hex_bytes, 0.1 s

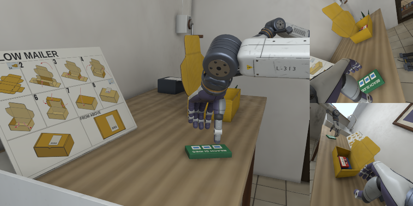R 434 106 1260, -28 95 -14, -86 -31 -41, 40, tips 15 19 124, 21 74 125, 4 74 125, -13 75 122, -28 77 109. L 144 235 660, 1 100 1, 10 0 -100, 85, tips 15 3 124, 21 -97 125, 4 -97 125, -13 -97 122, -27 -95 107. Base. Camera 1079, 0 24 97, 100 0 0

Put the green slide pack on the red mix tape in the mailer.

80080080080080080095C8008008008008008008008008008008008008008008007FE8088A680080080036E8007E080080082780080082080080081980080381A80D800800800
